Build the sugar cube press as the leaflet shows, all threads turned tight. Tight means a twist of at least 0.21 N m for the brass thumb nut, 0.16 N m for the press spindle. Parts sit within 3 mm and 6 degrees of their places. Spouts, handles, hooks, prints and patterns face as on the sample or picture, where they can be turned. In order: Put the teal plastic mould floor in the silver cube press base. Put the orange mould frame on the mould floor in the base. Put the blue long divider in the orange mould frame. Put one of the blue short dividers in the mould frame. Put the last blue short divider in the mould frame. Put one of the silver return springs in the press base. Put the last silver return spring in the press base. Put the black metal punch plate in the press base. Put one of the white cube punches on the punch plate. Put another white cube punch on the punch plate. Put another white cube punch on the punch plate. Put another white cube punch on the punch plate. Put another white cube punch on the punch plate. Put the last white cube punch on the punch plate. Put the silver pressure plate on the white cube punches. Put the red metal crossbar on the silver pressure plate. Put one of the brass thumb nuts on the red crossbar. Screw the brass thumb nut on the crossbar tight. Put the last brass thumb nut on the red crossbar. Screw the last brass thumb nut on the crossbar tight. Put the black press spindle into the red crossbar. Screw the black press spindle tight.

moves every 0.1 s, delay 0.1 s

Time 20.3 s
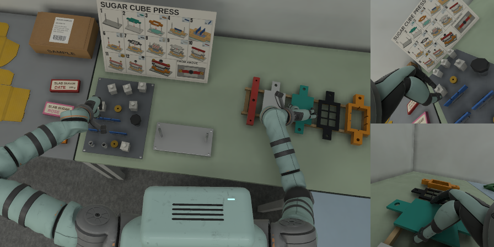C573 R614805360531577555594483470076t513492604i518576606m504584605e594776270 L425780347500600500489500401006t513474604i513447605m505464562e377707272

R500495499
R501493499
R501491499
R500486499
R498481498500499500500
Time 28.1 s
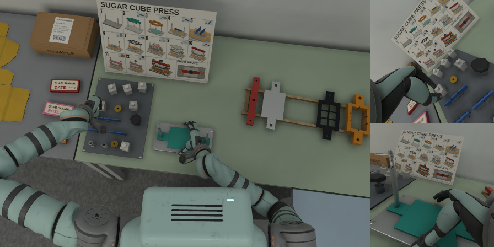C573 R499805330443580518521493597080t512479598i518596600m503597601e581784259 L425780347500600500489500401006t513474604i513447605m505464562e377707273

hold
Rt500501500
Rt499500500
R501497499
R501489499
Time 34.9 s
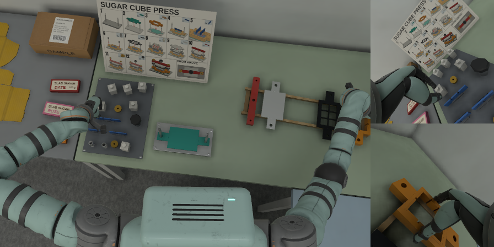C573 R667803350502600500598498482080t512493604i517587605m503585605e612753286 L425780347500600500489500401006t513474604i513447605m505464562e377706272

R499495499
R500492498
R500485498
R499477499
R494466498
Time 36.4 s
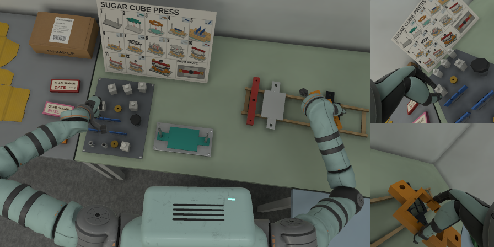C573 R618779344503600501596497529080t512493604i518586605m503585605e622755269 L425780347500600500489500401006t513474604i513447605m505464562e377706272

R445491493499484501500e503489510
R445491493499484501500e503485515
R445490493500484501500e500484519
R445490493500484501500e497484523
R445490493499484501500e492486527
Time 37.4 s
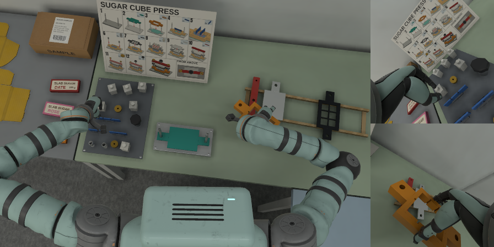C573 R558771336502600502563497577080t512493604i518586605m503585605e613739295 L425780347500600500489500401006t513474604i513447605m505464562e377706272

R445490493499484501500e466494529
R444490493500484501500
R445490493500484501500
R445490493500484501500
R445490493500484501500
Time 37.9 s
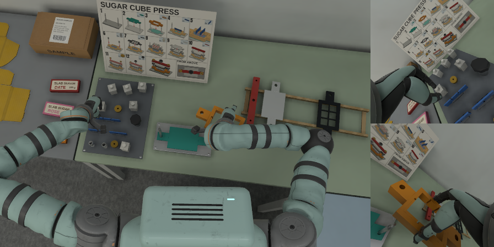C573 R528767333502600501538498593080t512493604i518586605m503585605e592735309 L425781347500600500489500401006t513474604i513447605m505464562e377706272

R445489492500484501500
R447490492500485501500
R454495494501487501500
R464500495501490501500
R480507497500494501500t502536501m500483500
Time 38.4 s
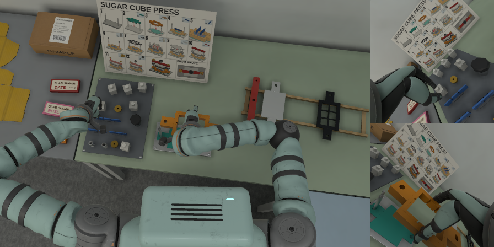C573 R502764329501600501514498599080t512493604i518586605m503585605e571737313 L425781347500600500489500401006t513474604i513447605m505464562e377706272

R493511498
R499508499
R500503499
R500500499
hold
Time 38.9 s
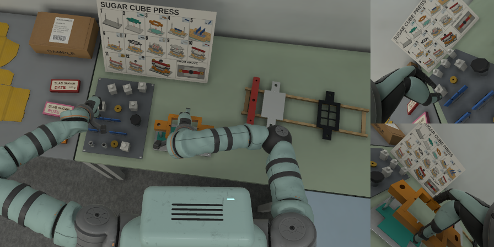C573 R500769329501600501512499599080t512493604i518586605m503585605e569742311 L425780347500600500489500401006t513474604i513447605m505464562e377706272

hold
hold
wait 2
R501501499500500503500
R500505499500500505500
R500511499500500504500i498479503m501483500
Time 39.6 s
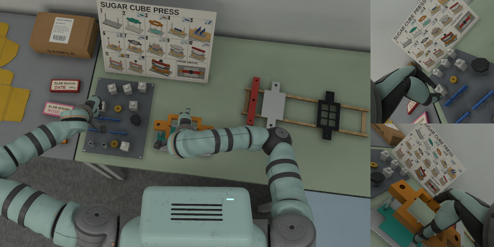C573 R499770329497600501512499599080t512493604i518586605m503585605e570746309 L425781347500600500489500401006t513474604i513447605m505464562e377706272

R501517499
R501516499501500501500
R501513499
R501509499
R501506499
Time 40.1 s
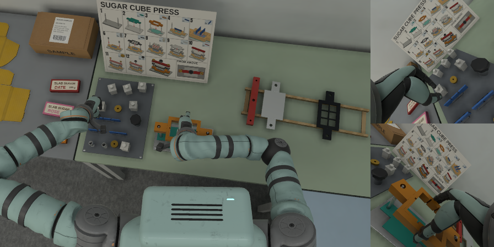C573 R499779329495600501512499599080t513493604i517586605m503585605e571754304 L425780347500600500489500401006t513474604i513447605m505464562e377706272

R501503499
hold
hold
hold
R501496499500500501500
R501494498500499502500
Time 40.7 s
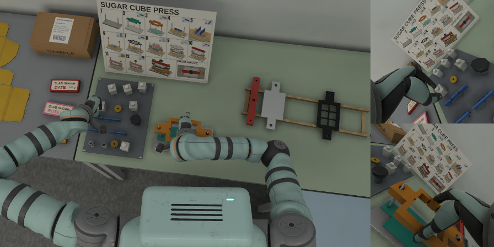C573 R499780329495600502512499599080t513493604i517586605m503585605e572755303 L425781347500600500489500401006t513474604i513447605m505464562e377706272

R501493498501499502500
R501493499501500502500
hold
R501497499t500536501i500479503
hold
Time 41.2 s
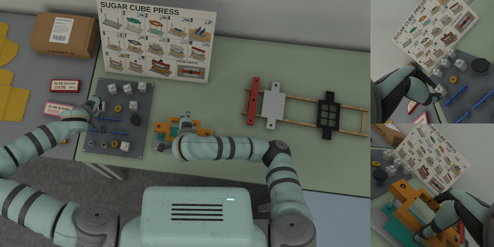C573 R499778329492600502511499599080t513493604i517587605m503585605e572755303 L425780347500600500489500401006t513474604i513447605m505464562e377706272

hold
hold
hold
hold
R500498499500500499500
R500499499500500498500
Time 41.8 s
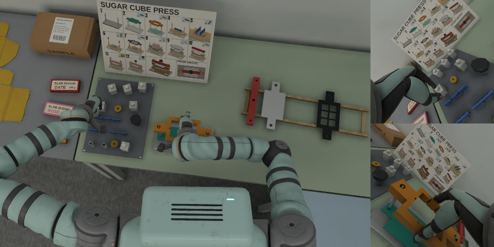C573 R499778329493600502511499599080t512493604i518586605m504585605e572755304 L425780347500600500489500401006t513474604i513447605m505464562e377706272

R501500500499500497500
R501500500499500497500
R500499499500500498500
hold
R501499498
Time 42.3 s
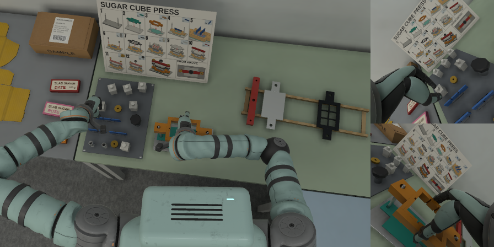C573 R499778330497600501511499599080t512493604i518586605m504585605e571753305 L425781347500600500489500401006t513474604i513447605m505464562e377706272

R501499498
hold
R502499498
hold
R502499499
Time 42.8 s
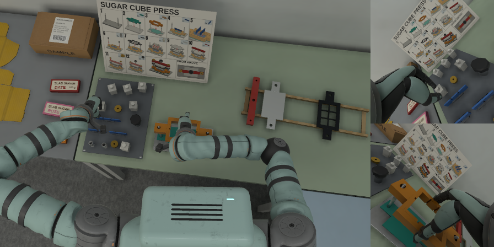C573 R499779329497600501511499599080t512493604i518587605m504585605e571753305 L425781347500600500489500401006t513474604i513447605m505464562e377706272

R502499500
R501499500
hold
R500499500
R500499499
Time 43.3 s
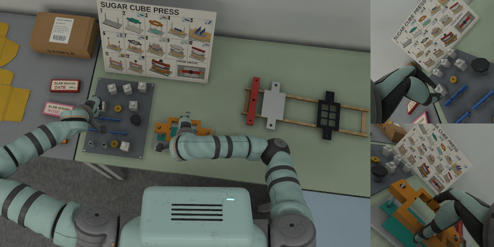C573 R499779330497600501511499599080t512493604i518587605m504585606e571754304 L425780347500600500489500401006t513474604i513447605m505464562e377706272

hold
R500498498
R500499498
hold
R502499499
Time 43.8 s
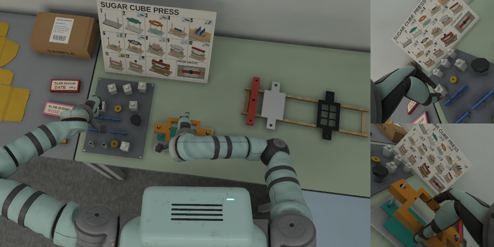C573 R499780329497600501511499599080t512493604i518587605m504585606e571754304 L425780347500600500489500401006t513474604i513447605m505464562e377706272

hold
R501499499
hold
hold
R501506499
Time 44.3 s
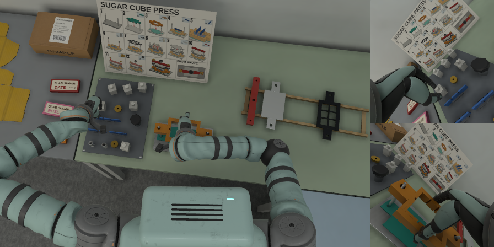C573 R499780329497600501511499599080t512493604i518587605m504585606e571754304 L425780347500600500489500401006t513474604i513447605m505464562e377706272

R501516499
R501525499
R501530498
R501531498
R501529499
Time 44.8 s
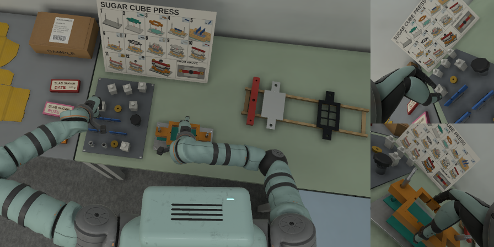C573 R499795329497600501511499599080t512493604i518587605m504585606e571765295 L425780347500600500489500401006t513474604i513447605m505464562e377706272

R501522499
R501514498t501527502i499485503m500486500
R501506498t500509502i500495501m500495500
Rt500499500i500501500m500501500
Rt500499500i500501500m500501500
